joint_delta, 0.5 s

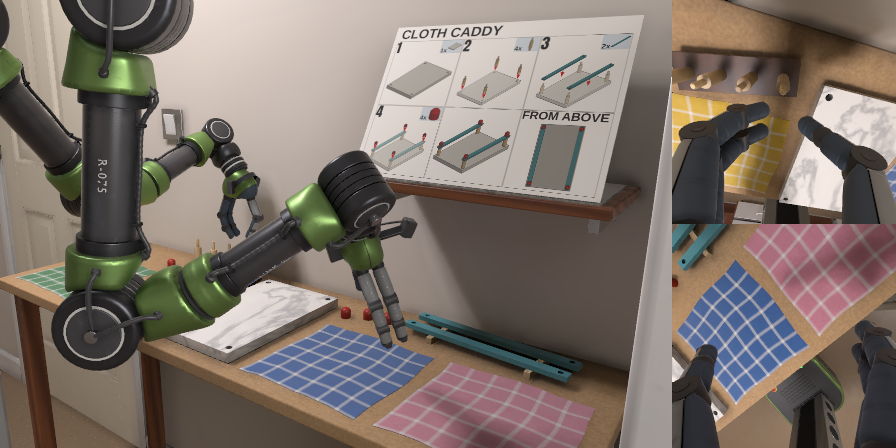R joints 50 -15 138 55 -106 98, 360 -371 172, 34 -6 -94, -61 -77 -17, 126, tips 0 -75 146, 12 74 147, -12 74 147. L joints 4 30 80 41 -103 107, 643 187 137, 0 0 -100, 14 -99 0, 27, tips 0 22 145, 12 -22 146, -12 -22 146. Torso joints 665. Base. Camera -332 -792 501, 79 56 -24, 58 -81 1

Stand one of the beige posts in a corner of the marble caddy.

Ri500500500 L503517407491570456503t500502500i500499500m500499500 B500500500
